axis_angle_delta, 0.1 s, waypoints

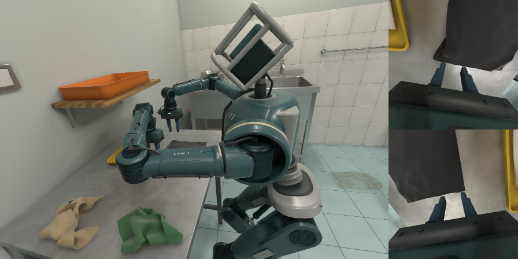R 469 -206 907, 0 2 -100, 100 0 0, 36. L 468 43 903, -1 0 -100, -100 3 1, 36. Base. Camera 64 645 1330, 29 -86 -42, -96 -27 -10

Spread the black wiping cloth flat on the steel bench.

right position: 0.8 0.0 -0.3; rotation: 0.12 -0.97 -0.19 0.4
left position: 1.0 -0.1 -0.5; rotation: 0.00 -0.19 0.98 1.5
base: 0.0 0.0 0.0
